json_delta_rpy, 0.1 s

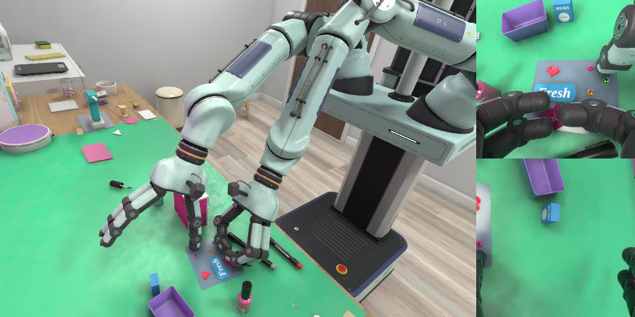R 913 19 66, 52 14 -84, 85 -23 48, 152, tips 0 -94 176, 15 90 178, -15 90 178. L 791 105 16, 61 16 -77, 1 -98 -20, 5, tips 0 13 153, 15 -15 156, -15 -14 156. Camera 1025 394 515, -53 -65 -55, -80 59 8

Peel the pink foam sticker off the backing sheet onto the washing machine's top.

{"right": {"thumb": {"thumb_x": 0.0, "thumb_y": 1.0, "thumb_z": -0.3}}, "left": {"grip": 0.08, "thumb": {"thumb_x": 0.0, "thumb_y": 11.1, "thumb_z": 4.8}, "index": {"index_x": 0.0, "index_y": -8.1, "index_z": 4.5}, "middle": {"middle_x": 0.0, "middle_y": -9.2, "middle_z": 4.5}}}
